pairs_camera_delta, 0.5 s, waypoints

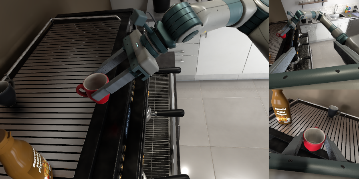R -99 -12 532, -79 53 31, -20 -69 69, 67. L 119 200 51, 23 -40 89, 97 1 -25, 128. Camera 897, -13 -69 -71

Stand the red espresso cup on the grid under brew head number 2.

R: position x=+170 y=-28 z=+96 rotation rx=-0.8 ry=-2.4 rz=-3.7 grip=-10 | L: position x=+1 y=-1 z=+1 rotation rx=+0.0 ry=+0.0 rz=+0.1
